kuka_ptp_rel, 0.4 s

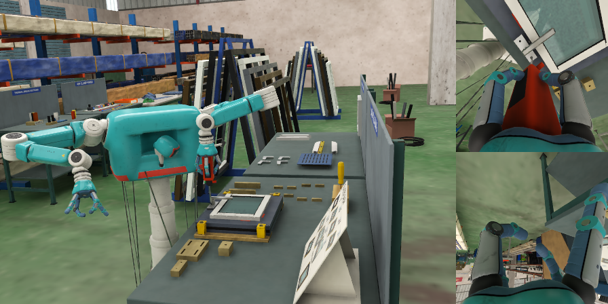R joints 46 84 -55 132 50 -66 24, 443 -342 174, 56 0 -83, 59 71 40, 22, tips 0 -18 111, 96 0 109, 0 17 111, -90 0 114. L joints 99 59 -87 137 -81 75 161, 290 162 224, 0 1 -100, 42 91 0, 35, tips 0 23 122, 24 0 122, 0 -25 122, -24 0 122. Torso joints 531. Base. Camera 1995 -343 712, -92 32 -22, 34 94 -5

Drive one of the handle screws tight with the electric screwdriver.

R: PTP_REL {A1 0.01, A2 -0.03, A3 -0.01, A4 -0.05, A5 0.01, A6 0.01, A7 -0.03}
R: GRIP(21.2)
L: PTP_REL {A1 -0.70, A2 -0.11, A3 -0.52, A4 0.36, A5 -1.55, A6 -0.55, A7 0.53}
L: GRIP(20.3)
